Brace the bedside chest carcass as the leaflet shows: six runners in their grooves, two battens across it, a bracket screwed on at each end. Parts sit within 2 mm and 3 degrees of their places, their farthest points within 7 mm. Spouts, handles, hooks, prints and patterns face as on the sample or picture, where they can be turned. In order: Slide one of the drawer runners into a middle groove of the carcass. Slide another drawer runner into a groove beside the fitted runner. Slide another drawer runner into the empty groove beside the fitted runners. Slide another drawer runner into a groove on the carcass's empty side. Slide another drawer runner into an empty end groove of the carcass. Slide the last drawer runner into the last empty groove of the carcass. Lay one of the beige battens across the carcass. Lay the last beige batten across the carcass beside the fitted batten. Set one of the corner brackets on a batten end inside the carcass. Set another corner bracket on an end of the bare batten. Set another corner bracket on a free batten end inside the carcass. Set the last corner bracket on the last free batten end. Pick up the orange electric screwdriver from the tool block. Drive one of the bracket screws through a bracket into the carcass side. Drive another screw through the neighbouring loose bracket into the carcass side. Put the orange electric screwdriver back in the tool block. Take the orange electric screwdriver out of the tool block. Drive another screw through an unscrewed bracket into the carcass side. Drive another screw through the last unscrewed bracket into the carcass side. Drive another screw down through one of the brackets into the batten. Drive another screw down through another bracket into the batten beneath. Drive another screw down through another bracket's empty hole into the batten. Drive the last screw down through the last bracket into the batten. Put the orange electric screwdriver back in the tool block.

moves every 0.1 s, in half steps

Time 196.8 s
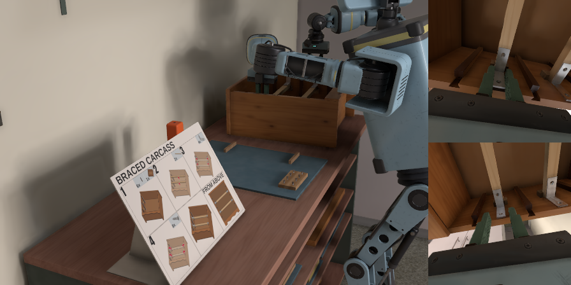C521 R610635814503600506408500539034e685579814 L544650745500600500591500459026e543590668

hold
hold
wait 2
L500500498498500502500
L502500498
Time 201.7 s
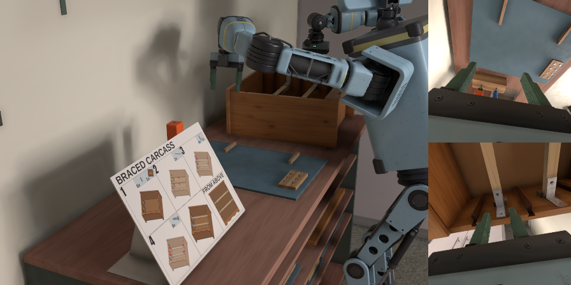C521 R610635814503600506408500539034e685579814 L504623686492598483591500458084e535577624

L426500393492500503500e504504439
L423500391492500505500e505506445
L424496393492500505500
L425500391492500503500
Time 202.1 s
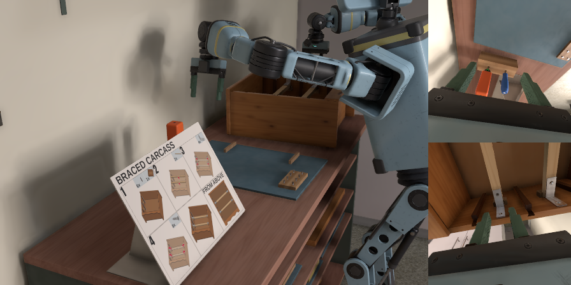C521 R610635814502600506408500539034e685579814 L488623662489597478591500458084e536578611

L425500391492500503500
L427500392492500505500
L430502398492500505500
L440506413492502505500
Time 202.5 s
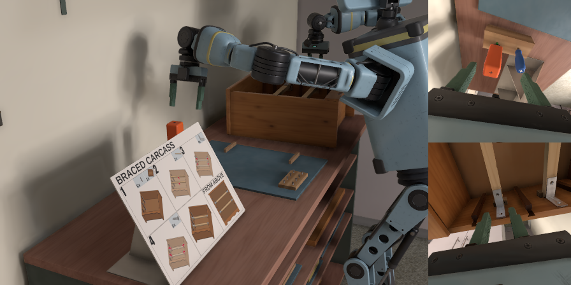C521 R610635814503600506408500539034e685579814 L472623638487595472591500458084e537581605

L451510432494500505500
L470512459496500502500
L484510481
L493506495
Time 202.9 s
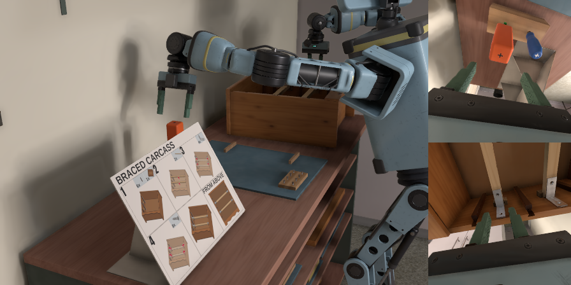C521 R610635814503600506408500539034e685579814 L465625627486594470591500458084e537582604

hold
hold
L500504502
L500512504498502500500
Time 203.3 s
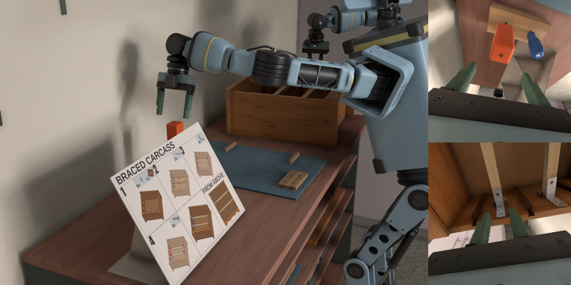C521 R610635814503600506408500539034e685579814 L464626627486594470590500457084e537582604

L501526506
L499540508500504500478
L499556506e501512494
L498564504500502502500e499514494
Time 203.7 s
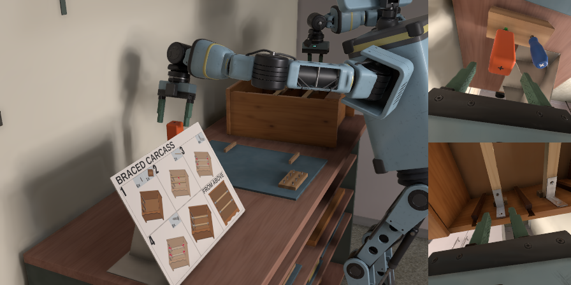C521 R610635814503600506408500539034e685579814 L464635629485594469589500455084e537585604

L500566502e497522494
L500564500e494528499
L500550500e498520498
L500534500500500500500
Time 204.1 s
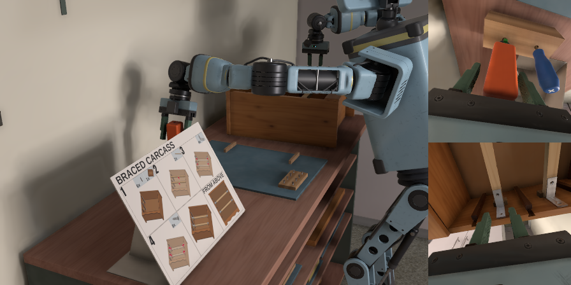C521 R610635814503600506408500539034e685579814 L464648629484594469589500455063e536590603

L502520500
L500512502
hold
L500500500
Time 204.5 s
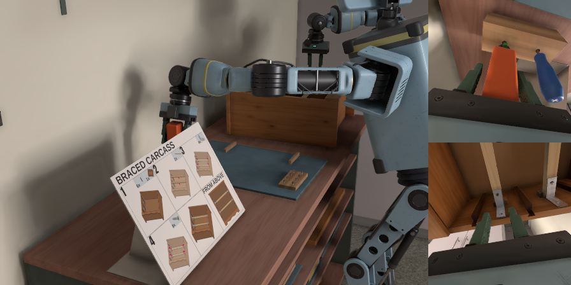C521 R610635814503600506408500539034e685579814 L464651629484594469589500455062e536591603

L502500500500500500460
L500500500500500500460
L500500500500500500460
L500500500500500500460
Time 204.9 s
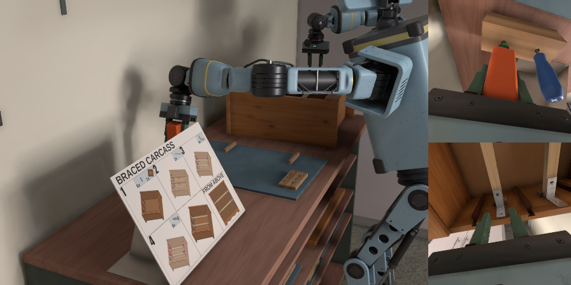C521 R610635814503600506408500539034e685579814 L465651629484594469589500455042e536591603

L500500500500500500490
L500500500500500500490
L500500500500500500490
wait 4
L500494500
L500484500
L500466500
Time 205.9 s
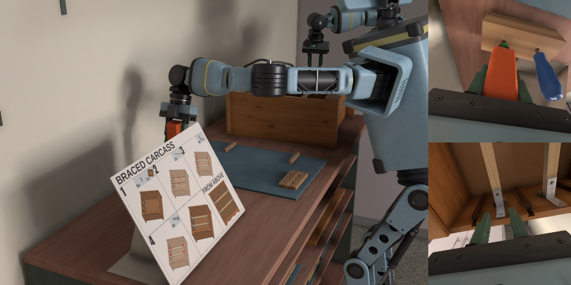C521 R609635814503600506408500539034e685579814 L465650629485594469589500455042e536590603

L500450502
L500434502
L501424506
L498422522
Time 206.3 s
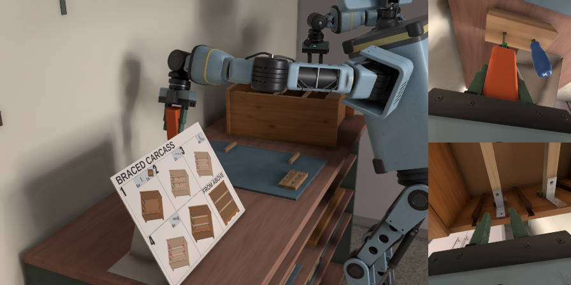C521 R610635814503600506408500539034e685579814 L464636629485594468589499455042e537586604

L496430543
L495446557
L496462563
L497478553
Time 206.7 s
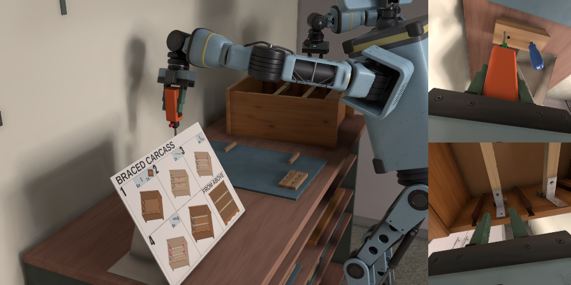C521 R610635814503600506408500539034e685579814 L463624641485594469589500455042e535581615

L497488534
L497494514
hold
hold
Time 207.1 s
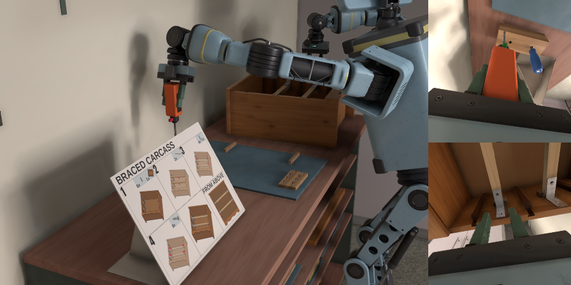C521 R610635814503600506408500539034e685579814 L463623645485594469589500455042e535580620

hold
hold
B499498501
B498494503
L502498502 B497490505
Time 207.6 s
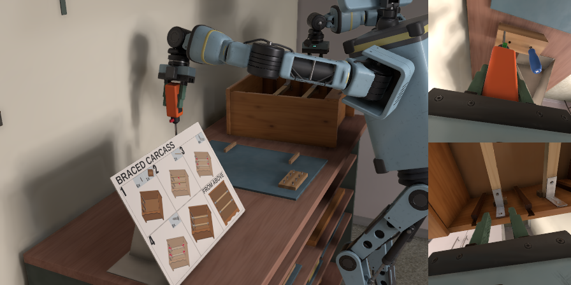C521 R610635814503600506408500538034e686579815 L464623645485594469590500456042e536580620

B496486506
B494482508
L502496502 B493479509
B492476511
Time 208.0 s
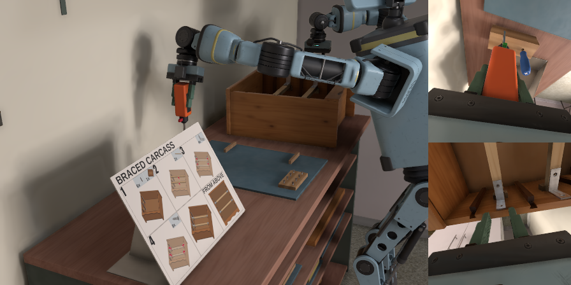C521 R613635819503600506407500536034e688579820 L472623646486594468591500458042e543580622

B491473513
B490470514
B490467515
B489465515
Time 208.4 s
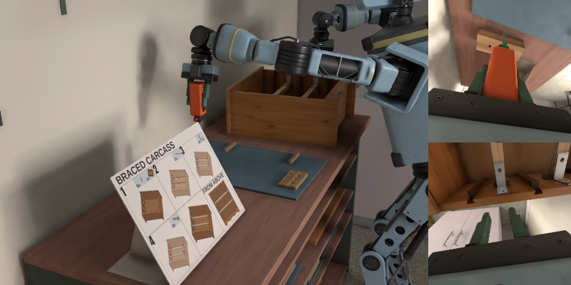C521 R618635825502600506405500532034e693579830 L484623646487594468592500462042e556580626

B489464516
B489463517
B488463517
B488463517
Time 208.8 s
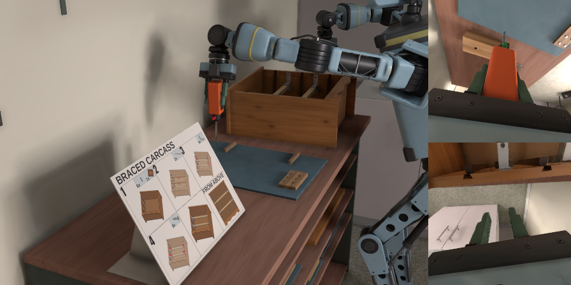C521 R624635834502600506404500527034e698579842 L499623648489594467594500467042e572580631

B488462517
B489463517
B489464516
B489466516
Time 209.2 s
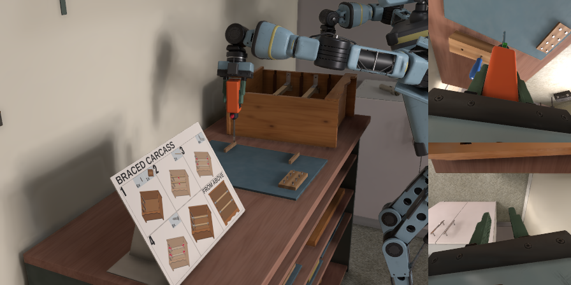C521 R629635843502600506402500522034e702579855 L514623651490594466596500472042e587580638

B490468515
B491471514
B491473512
B492476511
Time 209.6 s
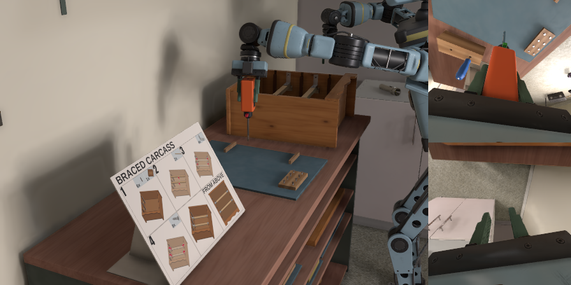C521 R632635850501600506402500518034e706579866 L526623654492594466597500476042e600580644

B493479509
B495483508
B496487506
B497491504
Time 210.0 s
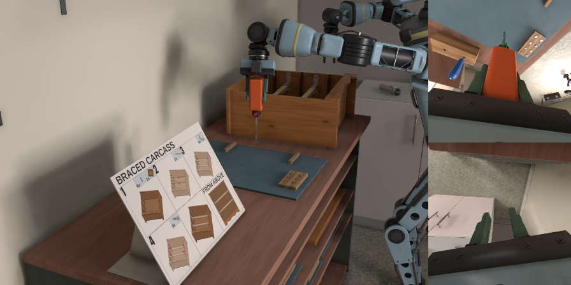C521 R634635854501600506401500516034e707579872 L532623656492594466597500478042e607580647

B498495502
hold
hold
hold
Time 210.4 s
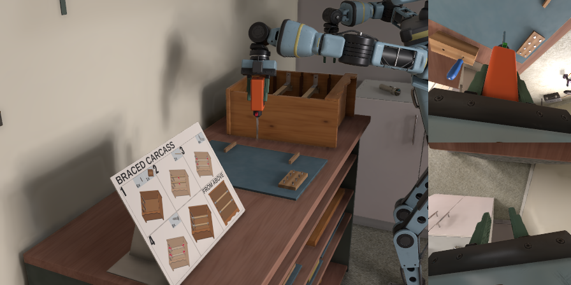C521 R634635855501600506401500515034e708579873 L532623655493594466598500478042e608580648

hold
hold
L514502495
L529508485500498500500
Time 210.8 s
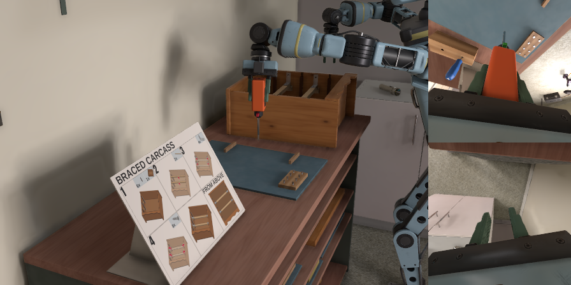C521 R634635855501600506401500515034e708579873 L534624655492594466598500478042e609580646

L553516471500496500500
L575524461500496500500
L590534451498494500500
L594540451
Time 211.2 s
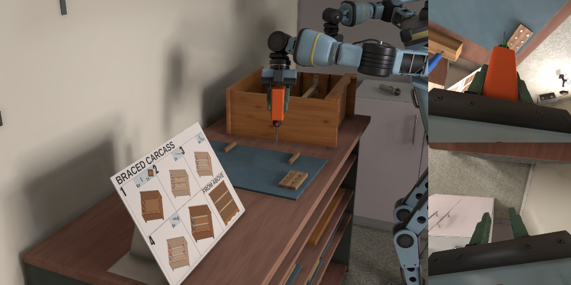C521 R634635855501600506401500515034e708579873 L551630646493593464598501481042e618583628

L577540461500496500500
L554538473
L531530487500498498500
L512520495500498498500
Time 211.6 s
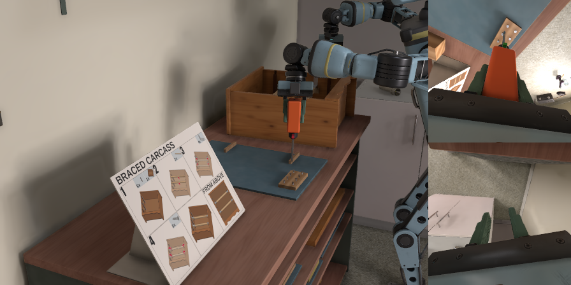C521 R634635855501600506401500515034e708579873 L561638641493593464599500483042e627589616

L502508500
hold
hold
L505496506
L509496515
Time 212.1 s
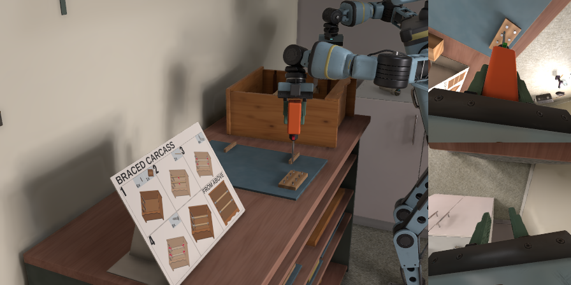C521 R634635855501600506401500515034e708579873 L562639641494593464599500483042e627589616

L516494525
L521494530
L521496528
L516496523
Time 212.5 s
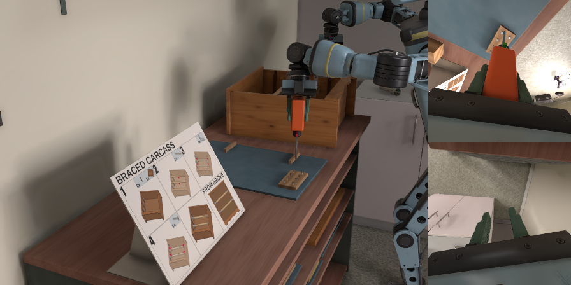C521 R634635855501600506401500515034e708579873 L566638647493593464599501483042e627589616

L509496515
hold
L502498502
hold
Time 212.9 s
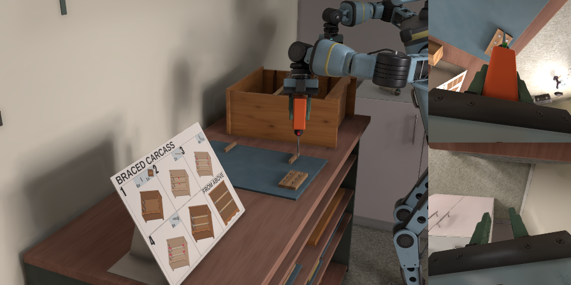C521 R634635855501600506401500515034e708579873 L567638649494593464599500483042e627589617

hold
hold
L497500494
L493502489e504492498
L488506481e506496495
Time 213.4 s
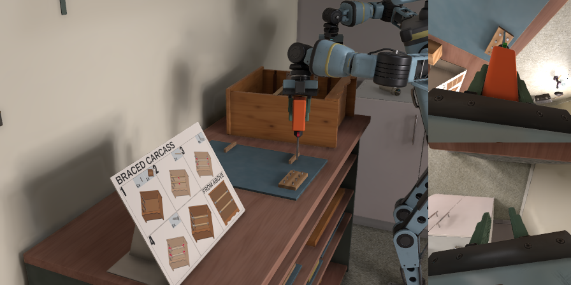C521 R634635855501600506401500515034e708579873 L566638647494593464599500483042e627588616

L486506475
L487510473
L488504477
L493502487
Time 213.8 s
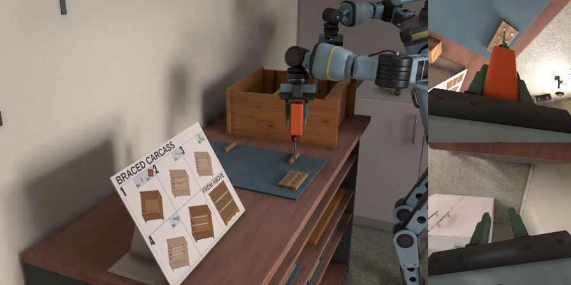C521 R634635855501600506401500515034e708579873 L563640642494593464599500484042e628589615

L497500494
hold
hold
hold
L500502502
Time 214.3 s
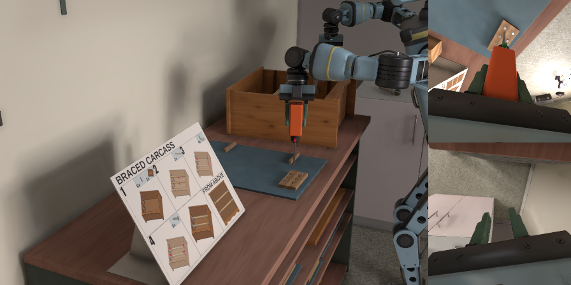C521 R634635855501600506401500515034e708579873 L563640641494593464599500483042e628589615

L500504504
L500508504
L500508504
L500506502
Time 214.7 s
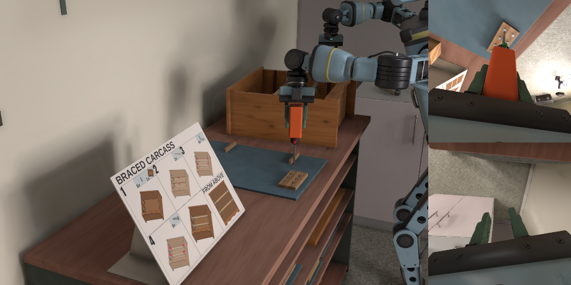C521 R634635855501600506401500515034e708579873 L563642642494593464599500483042e628590615

L500504502
hold
hold
hold
L500502498
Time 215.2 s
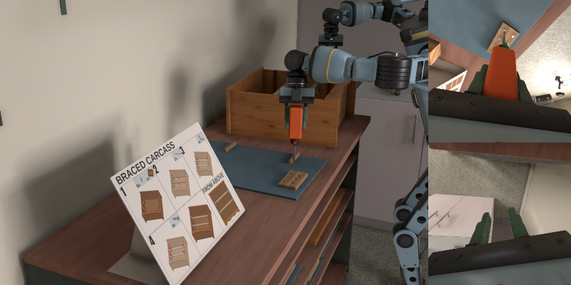C521 R634635855501600506401500515034e708579873 L563643642494593464599500483042e628590615

L500504496
L502504498
hold
L500500500
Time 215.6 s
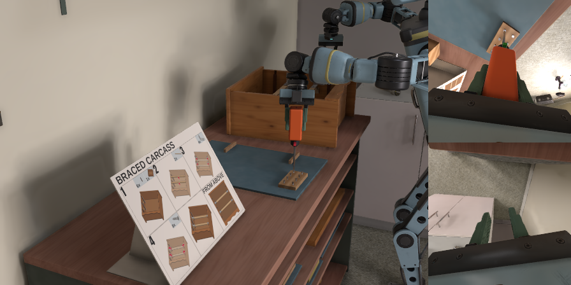C521 R634635855501600506401500515034e708579873 L563644641494593464599500483042e628591615

hold
hold
L500498500
L500500500
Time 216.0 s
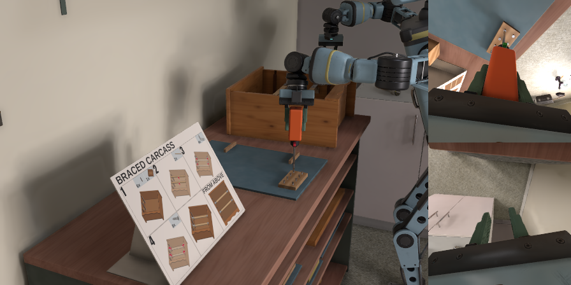C521 R634635855501600506401500515034e708579873 L563644641494593464599500483042e628591615

hold
hold
hold
L502502500
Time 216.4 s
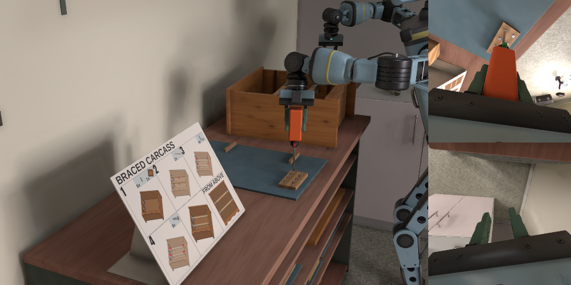C521 R634635855501600506401500515034e708579873 L563645641494593464599500483042e628591615

hold
hold
hold
hold
